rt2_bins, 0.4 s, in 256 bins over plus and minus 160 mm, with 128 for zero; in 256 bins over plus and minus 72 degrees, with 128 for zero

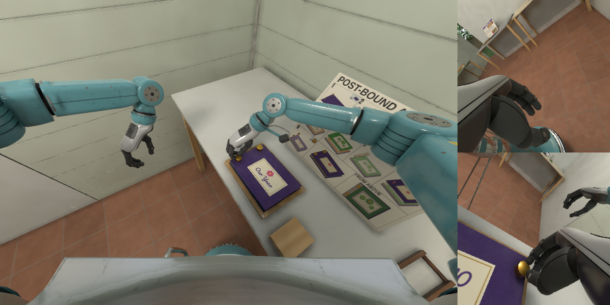R 469 -37 888, 2 1 -100, -24 97 1, 0, tips 12 44 120, 23 65 125, 6 53 121. L 432 288 927, 0 0 -100, 86 -52 0, 33, tips 15 -23 124, 24 -70 125, 7 -71 126. Base. Head 0 54. Camera 140 1 1360, 58 0 -81, 0 -100 0

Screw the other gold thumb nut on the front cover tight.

0 122 128 124 127 129 125 255 128 127 130 128 128 129 128 127 128 128 128 128 128 128 128 168 128 128 128 128 128 128 128 128 128 128 128 128 128 128
